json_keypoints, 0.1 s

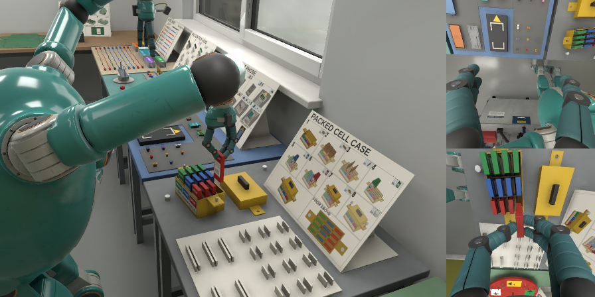R 484 -43 189, 3 -1 -100, 99 16 3, 6, tips 0 -13 145, 12 10 146, -12 10 146. L 370 356 404, 0 -1 -100, 0 -100 1, 126, tips 0 75 145, 12 -74 147, -12 -74 147. Base. Camera 114 -907 696, 35 81 -46, 92 -38 5
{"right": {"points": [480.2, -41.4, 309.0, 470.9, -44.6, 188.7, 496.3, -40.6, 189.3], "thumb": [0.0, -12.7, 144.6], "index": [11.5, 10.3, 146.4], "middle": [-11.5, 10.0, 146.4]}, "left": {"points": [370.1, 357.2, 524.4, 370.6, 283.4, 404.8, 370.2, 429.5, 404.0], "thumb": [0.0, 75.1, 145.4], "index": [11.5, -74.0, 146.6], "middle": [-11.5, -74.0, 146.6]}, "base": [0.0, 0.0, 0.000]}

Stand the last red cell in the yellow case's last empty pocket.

{"right": {"points": [478.3, -35.3, 307.6, 471.7, -38.0, 187.4, 491.4, -34.7, 187.9], "thumb": [0.0, 10.7, 131.4], "index": [11.5, -7.6, 137.7], "middle": [-11.5, -9.2, 136.7]}, "left": {"points": [370.0, 356.5, 524.7, 370.5, 282.8, 405.2, 370.1, 428.9, 404.3]}, "base": [0.1, 0.0, 0.000]}
